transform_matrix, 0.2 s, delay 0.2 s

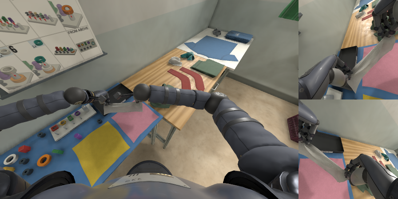R 494 71 167, -1 5 -100, 99 17 0, 0, tips 17 46 121, 22 59 126, 4 57 125, -12 52 121, -27 54 109. L 487 261 153, -2 -6 -100, -99 17 1, 0, tips 12 -44 121, 22 -51 126, 3 -56 126, -13 -47 122, -28 -49 109. Base. Head 0 52. Camera 127 0 660, 61 0 -79, 0 -100 0
right matrix: -0.170 0.985 -0.009 0.494 0.984 0.170 0.051 0.071 0.052 -0.001 -0.999 0.167; gripper: 0.000; thumb: 0.017 0.046 0.121; index: 0.022 0.059 0.126; middle: 0.004 0.057 0.125; ring: -0.012 0.052 0.121; little: -0.027 0.054 0.109
left matrix: -0.169 -0.986 -0.016 0.487 -0.984 0.169 -0.055 0.261 0.057 0.006 -0.998 0.153; gripper: 0.000; thumb: 0.012 -0.044 0.121; index: 0.022 -0.051 0.126; middle: 0.003 -0.056 0.126; ring: -0.013 -0.047 0.122; little: -0.028 -0.049 0.109
base: 0.000 0.000 0.000
head: 0.000 0.907

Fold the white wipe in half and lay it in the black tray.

right matrix: -0.170 0.985 -0.008 0.492 0.984 0.170 0.051 0.071 0.052 0.001 -0.999 0.168; thumb: 0.019 0.066 0.111; index: 0.020 0.042 0.118; middle: 0.005 0.049 0.121; ring: -0.012 0.051 0.121
left matrix: -0.169 -0.985 -0.014 0.486 -0.984 0.170 -0.055 0.261 0.056 0.005 -0.998 0.153; thumb: 0.018 -0.066 0.111; index: 0.020 -0.033 0.118; middle: 0.005 -0.046 0.121; ring: -0.012 -0.047 0.122
base: 0.054 0.000 0.000
head: 0.001 0.907
